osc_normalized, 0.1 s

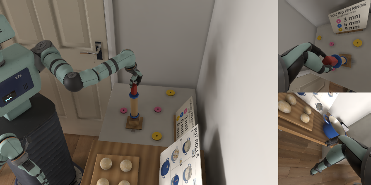R 426 -191 242, 0 0 -100, 100 0 0, 81, tips 13 -10 103, 18 89 104, 3 90 105. L 449 454 319, -8 -33 -94, -20 -92 34, 14, tips 13 -19 104, 15 -54 105, 6 -36 57. Base. Camera 1090 -381 1262, -43 59 -69, 81 59 0

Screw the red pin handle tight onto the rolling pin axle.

[0.000, 0.000, 0.000, 0.000, 0.000, 0.000, -1.00, 0.000, 0.000, 0.000, 0.000, 0.000, 0.000, 0.000, 0.000, 0.000, 0.003, 0.002, -0.001, 0.005, 0.006, -0.344, 1.00, 0.000, 0.000, 0.000, 0.000, 0.000, 0.000, 0.000, 0.000, 0.000, 0.000, 0.000, 0.000]
